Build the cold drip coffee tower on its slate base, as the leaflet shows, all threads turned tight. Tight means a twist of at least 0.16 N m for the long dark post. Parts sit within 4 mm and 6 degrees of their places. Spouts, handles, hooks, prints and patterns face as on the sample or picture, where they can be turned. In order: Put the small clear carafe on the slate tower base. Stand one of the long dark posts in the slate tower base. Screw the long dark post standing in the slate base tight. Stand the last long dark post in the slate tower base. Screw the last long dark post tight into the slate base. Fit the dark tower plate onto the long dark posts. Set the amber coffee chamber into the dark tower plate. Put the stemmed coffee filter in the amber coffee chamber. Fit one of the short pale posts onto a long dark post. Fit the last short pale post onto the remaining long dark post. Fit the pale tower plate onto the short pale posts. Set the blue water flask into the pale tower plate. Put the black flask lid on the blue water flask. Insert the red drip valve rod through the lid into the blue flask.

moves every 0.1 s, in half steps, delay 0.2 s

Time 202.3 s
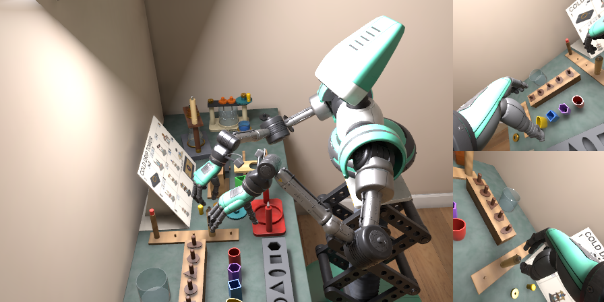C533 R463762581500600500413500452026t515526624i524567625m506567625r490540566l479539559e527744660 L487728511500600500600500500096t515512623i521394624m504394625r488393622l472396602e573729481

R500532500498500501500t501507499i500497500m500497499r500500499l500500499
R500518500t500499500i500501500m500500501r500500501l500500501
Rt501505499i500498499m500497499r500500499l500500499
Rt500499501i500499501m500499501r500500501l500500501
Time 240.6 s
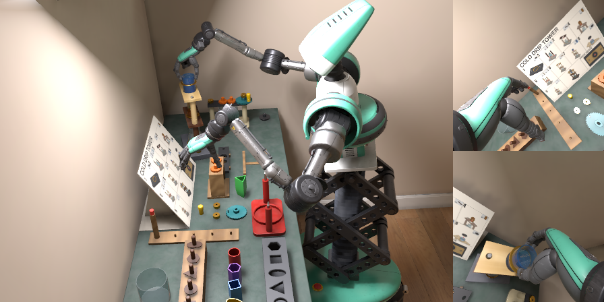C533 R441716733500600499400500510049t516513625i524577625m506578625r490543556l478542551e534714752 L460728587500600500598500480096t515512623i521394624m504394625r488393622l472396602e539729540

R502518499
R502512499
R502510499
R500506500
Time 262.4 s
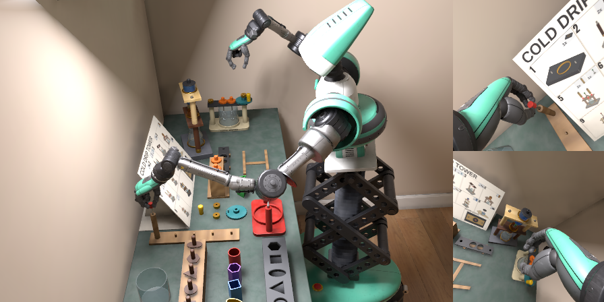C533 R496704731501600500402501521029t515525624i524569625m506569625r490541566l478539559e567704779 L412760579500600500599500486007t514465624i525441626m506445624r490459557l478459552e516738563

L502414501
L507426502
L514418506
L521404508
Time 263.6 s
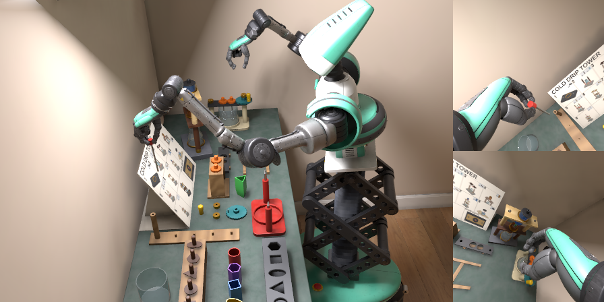C533 R496704731501600500402501521029t515525624i524569625m506569625r490541566l478539559e567704779 L423697584500600500599500485007t515464624i524441626m506444624r490457556l478458551e506709569

L519422509500502500500
L514446506
L509472501
hold
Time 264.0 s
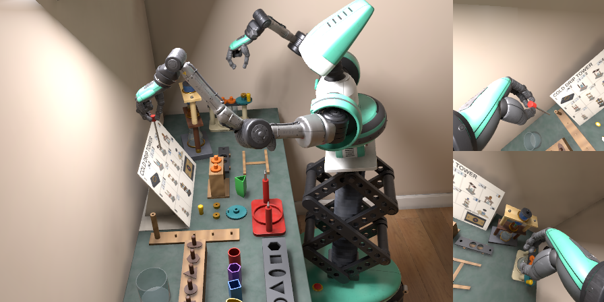C533 R496704731501600500402501521029t515525624i524569625m506569625r490541566l478539559e567704779 L428678586500600501599500484007t515464624i524441626m506444624r490457556l478458551e505693575

Li498511496
hold
B500500499
B500499493
B499496482
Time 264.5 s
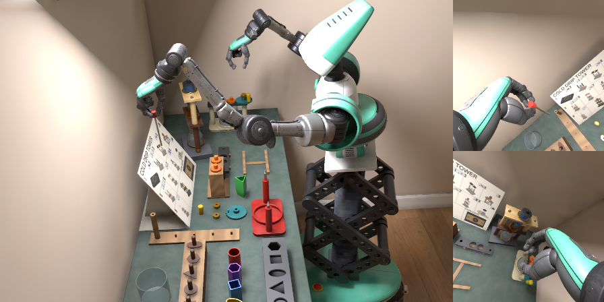C533 R496704731501600500402501521029t515525624i524569625m506569625r490541566l478539559e568704779 L428677586500600500599500484007t515464624i524441626m506444624r490457556l478458551e505692576

Lm501500500 B498493469
B497491457
B497489446
B496488438
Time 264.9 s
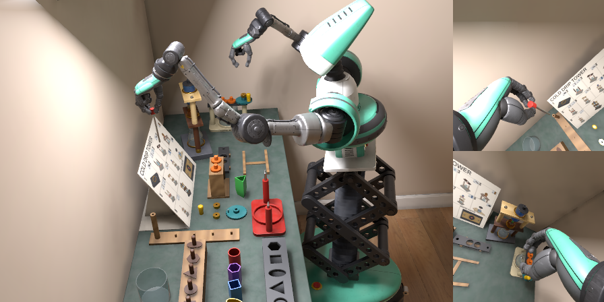C533 R502704739501600500404501528029t515525624i524569625m506569625r490541566l478539559e579704783 L425677599500600501597500478007t515464624i524441626m506444624r490457556l478458551e500692586

B495486431
B495485426
B495485423
B495485423
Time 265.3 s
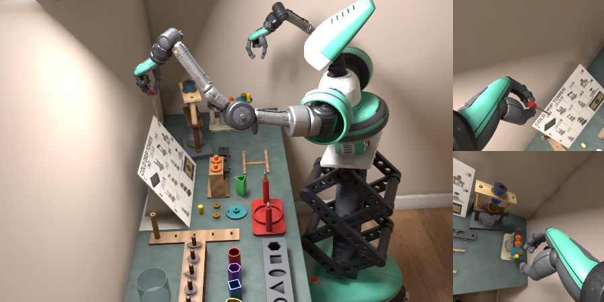C533 R520704758501600499410501543029t515525624i524569625m506569625r490541566l478539559e601704787 L421677632501600500592500462007t515464624i524441626m507444624r490457556l478458551e493692604

B495485426
B495486431
B496488437
B496489446
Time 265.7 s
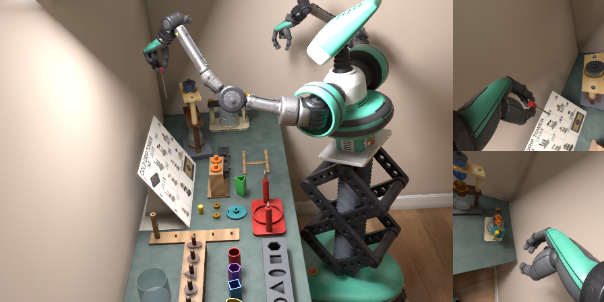C533 R554705780500600499424501564029t515525624i524569625m506569625r490541566l478539559e642704788 L426677683501600500580500440007t515464624i524441626m507444624r490457556l478458551e488692641

B497491456
B498494468
B499497481
hold
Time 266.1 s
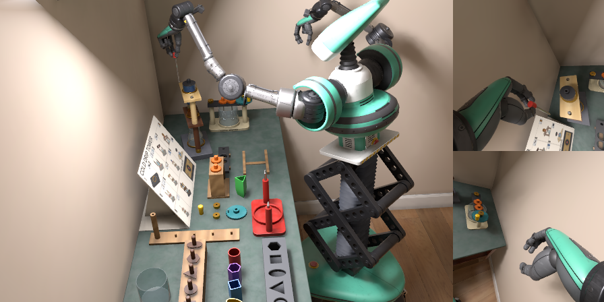C533 R574704788500600499433501574029t515525624i524569625m506569625r490541566l478539559e659704784 L434677710500600500571500429007t515464624i524441626m507444624r490457556l478458551e489692656

hold
hold
hold
hold
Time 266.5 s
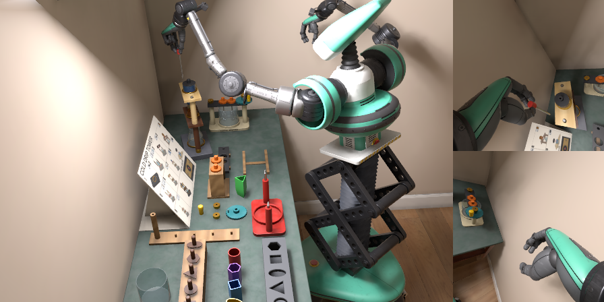C533 R579704789500600499436501577029t515525624i524569625m506569625r490541566l478539559e664704783 L436677716500600500568500427007t515464624i524441626m507444624r490457556l478458551e490692661

hold
hold
hold
L508490512
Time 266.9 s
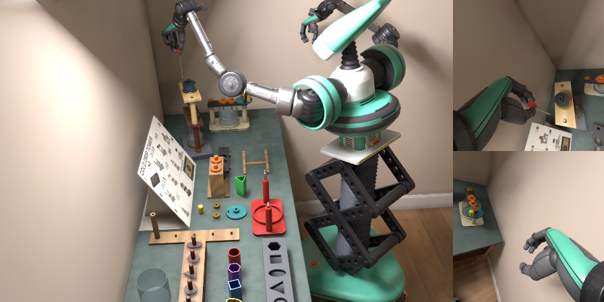C533 R579704789500600499436501577029t515525624i524569625m506569625r490541566l478539559e664704783 L436677716500600500568500427007t515464624i524441626m507444624r490457556l478458551e490692661

L519484528
L530496543
L535514552
L529524548
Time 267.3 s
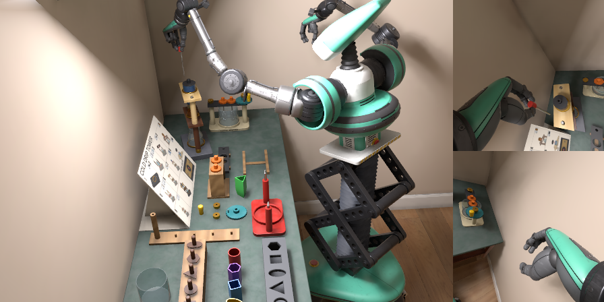C533 R579704789500600499436501577029t515525624i524569625m506569625r490541566l478539559e664704783 L438675720501600500568500427007t515464624i524441626m507444624r490457556l478458551e491691663

L521522533
L511512515
hold
L502498499
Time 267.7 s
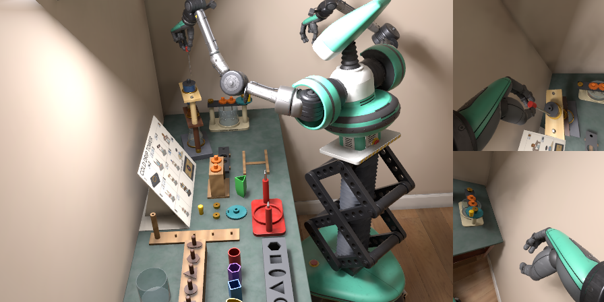C533 R579704789500600499436501577029t515525624i524569625m506569625r490541566l478539559e664704783 L444680729500600500568500427007t515464624i524441626m507444624r490457556l478458551e491695667

hold
hold
L493506504505500503500
L486512508511500503500
L483516507511500503500
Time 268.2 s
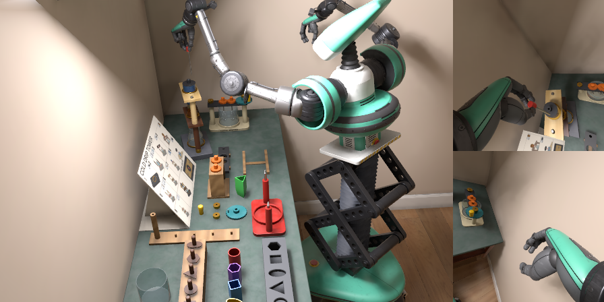C533 R579704789500600499436501577029t515525624i524569625m506569625r490541566l478539559e664704783 L444680729500600500568500427007t515464624i524441626m507444624r490457556l478458551e491695667

L487516506509500503500
L493510504
hold
hold
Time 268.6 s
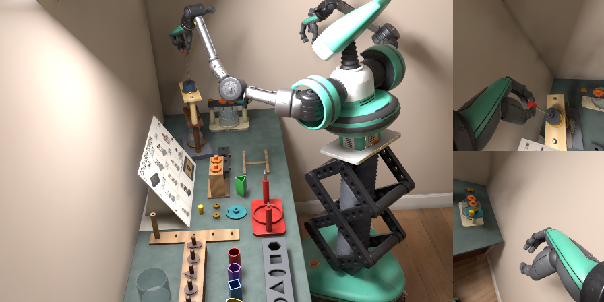C533 R579704789500600499436501577029t515525624i524569625m506569625r490541566l478539559e664704783 L441683731498600508568507427007t515464624i524441626m507444624r490457556l478458551e490700665

hold
hold
L499504498
L500508500
L500512500t504489497m499500501
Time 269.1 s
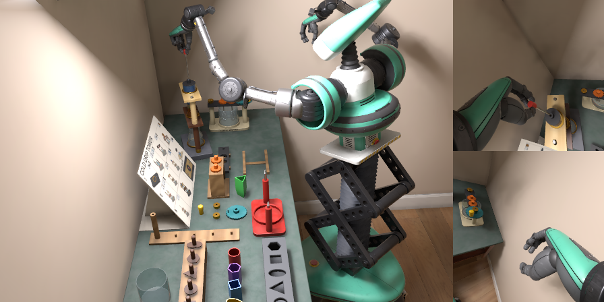C533 R579704789500600499436501577029t515525624i524569625m506569625r490541566l478539559e664704783 L441683731498600508568507427007t515464624i524441626m507444624r490457556l478458551e490701665

L502512499
L501510498
L499510498
L500514500501502498500t504488496i498511496m500501499
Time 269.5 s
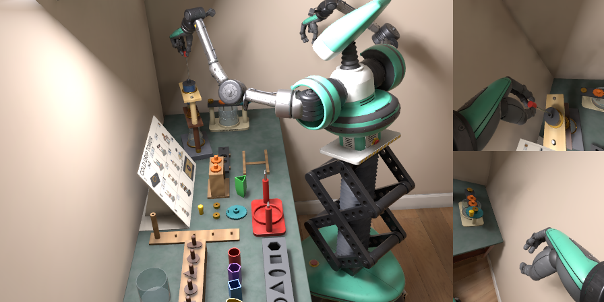C533 R579704789500600499436501577029t515525624i524569625m506569625r490541566l478539559e664704783 L441686731498600508569508428007t516464624i524441626m506444625r490457556l478458551e489703664

L501498502499500498500t504486495i498512495m500502499
hold
hold
Lm500501499
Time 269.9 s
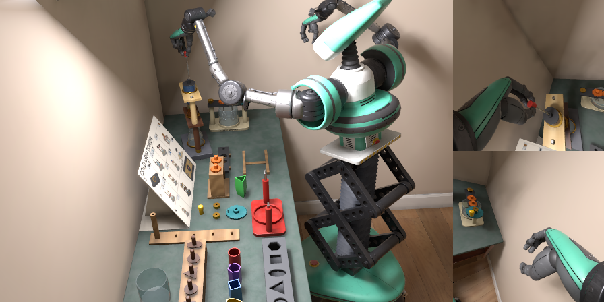C533 R579704789500600499436501577029t515525624i524569625m506569625r490541566l478539559e664704783 L441685731498600508569507428006t516464624i525441626m506444625r490457556l478458551e489703664

hold
hold
L500490500t503490497i497511496m501500500
L498482501
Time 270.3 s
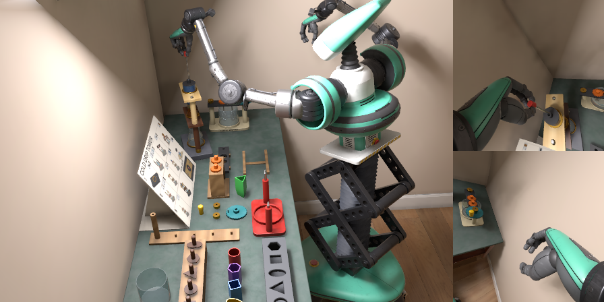C533 R579704789500600499436501577029t515525624i524569625m506569625r490541566l478539559e664704783 L441686731498600508569507428006t516464624i525441626m506444625r490457556l478458551e489703664

L500484500499502496500
L500492500498500492500
L499498498497500490500
L498500499497500490500
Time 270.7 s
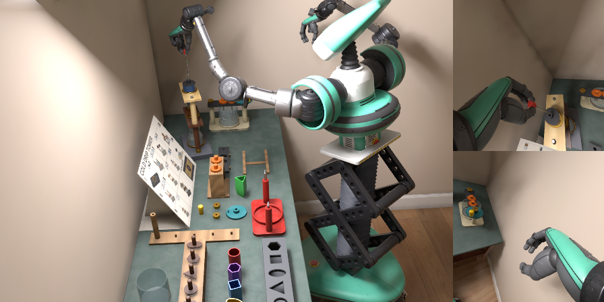C533 R579704789500600499436501577029t515525624i524569625m506569625r490541566l478539559e664704783 L441683731500600508568505427007t516464624i524440626m507444625r490457556l478458551e490700666

hold
hold
hold
hold
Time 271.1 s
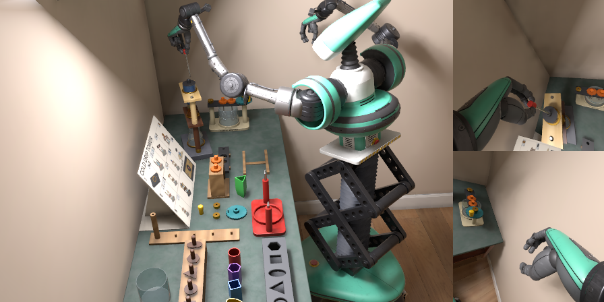C533 R579704789500600499436501577029t515525624i524569625m506569625r490541566l478539559e664704783 L441683731506600506568501427007t516464624i524440626m507444625r490457556l478458551e491697667

L500504500
L500508500
L500512500499500498500
L500512500
L501510498
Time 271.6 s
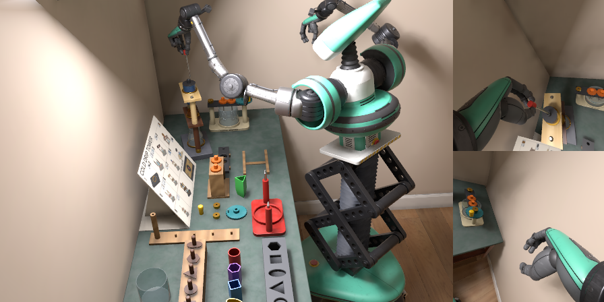C533 R579704789500600499436501577029t515525624i524569625m506569625r490541566l478539559e664704783 L441685731506600506569500427007t516464624i524440626m507444625r490457556l478458551e491698667

L501510498
L500510500
L500510500
L500508500
